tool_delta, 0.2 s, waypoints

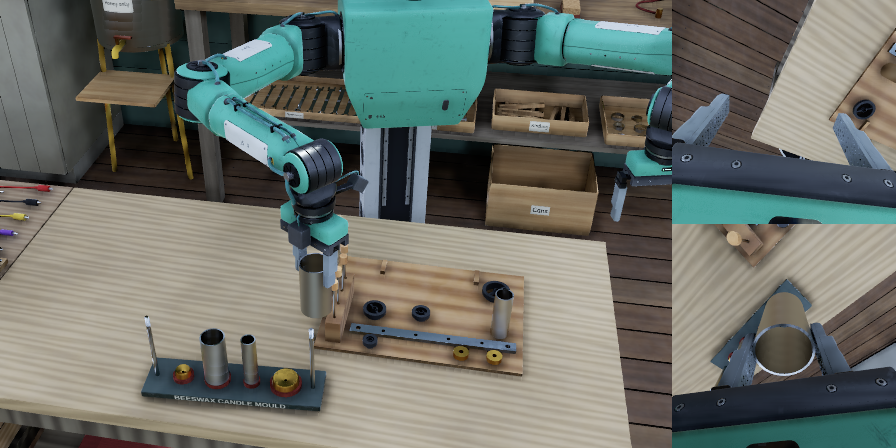R -41 881 1076, 0 100 0, 74 1 -67, 55. L 567 875 1234, 0 100 0, -100 0 -8, 110. Camera 1923, 0 59 81, 100 1 0

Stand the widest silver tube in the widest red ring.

R456481512500500499490 L500500500500500500500
